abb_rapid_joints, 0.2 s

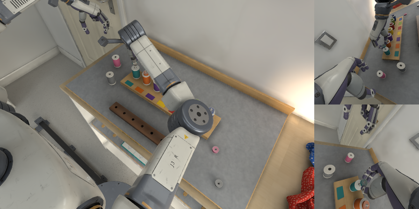R joints 80 -6 -70 73 56 -74 29, 569 203 135, 1 0 -100, 70 71 1, 17, tips 14 30 124, 24 63 125, 6 61 125, -10 43 56, -22 41 51. L joints 104 73 -88 87 112 -73 -31, 551 401 210, 0 0 -100, -71 71 0, 63, tips 15 -8 125, 23 -85 126, 7 -86 125, -10 -40 66, -22 -39 60. Torso joints 651. Camera 167 -262 672, 43 37 -82, 63 -78 -2
T_ROB_R: MoveAbsJ [80.4,-5.5,-69.9,72.9,55.9,-74.0,28.9], vmax, fine, tool0;
T_ROB_R: g_MoveTo 16.8;
T_ROB_R: Set_thumb [14.0,30.0,124.0];
T_ROB_R: Set_index [24.3,62.9,124.9];
T_ROB_R: Set_middle [5.8,60.7,125.0];
T_ROB_R: Set_ring [-10.0,42.7,56.4];
T_ROB_R: Set_little [-21.5,41.4,51.3];
T_ROB_L: MoveAbsJ [104.0,73.2,-88.4,87.4,112.0,-72.9,-30.6], vmax, fine, tool0;
T_ROB_L: g_MoveTo 62.6;
T_ROB_L: Set_thumb [15.1,-7.8,124.6];
T_ROB_L: Set_index [23.4,-85.2,125.6];
T_ROB_L: Set_middle [6.6,-85.7,125.5];
T_ROB_L: Set_ring [-9.8,-40.3,65.9];
T_ROB_L: Set_little [-21.6,-38.7,59.6];
Set_torso [651.4];

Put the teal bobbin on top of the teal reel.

T_ROB_R: MoveAbsJ [79.6,-5.0,-69.8,73.0,56.4,-72.9,28.9], vmax, fine, tool0;
T_ROB_R: g_MoveTo 1.8;
T_ROB_R: Set_thumb [14.7,37.3,122.1];
T_ROB_R: Set_index [23.6,59.0,123.9];
T_ROB_R: Set_middle [5.6,57.6,123.9];
T_ROB_R: Set_ring [-10.1,42.9,56.0];
T_ROB_R: Set_little [-21.0,41.0,51.8];
T_ROB_L: Set_thumb [15.2,-7.2,124.6];
T_ROB_L: Set_index [23.3,-85.1,125.7];
T_ROB_L: Set_middle [6.6,-86.3,125.4];
T_ROB_L: Set_ring [-10.0,-40.0,65.7];
T_ROB_L: Set_little [-21.4,-38.7,59.7];
